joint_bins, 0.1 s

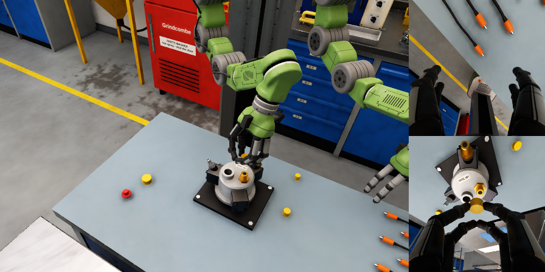R joints -20 3 64 58 84 163 80, 553 -112 1095, 20 -28 -94, 82 58 0, 19, tips 18 -18 146, 18 18 146, -18 6 143, -18 -7 143. L joints 16 11 52 47 126 140 -140, 561 334 987, 0 0 -100, 34 -94 0, 126, tips 18 74 147, 18 -74 147, -18 -74 147, -18 74 147. Torso joints 800. Base. Camera 1096 -208 1684, -73 0 -69, -1 100 1

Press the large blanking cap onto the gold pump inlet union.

128 131 120 132 131 125 131 10 128 128 128 128 128 128 128 128 128 128 128 128 128 128 128 128 128 128 128 255 128 128 128 128 128 128 128 128 128 128 128 128 128 128 128 128
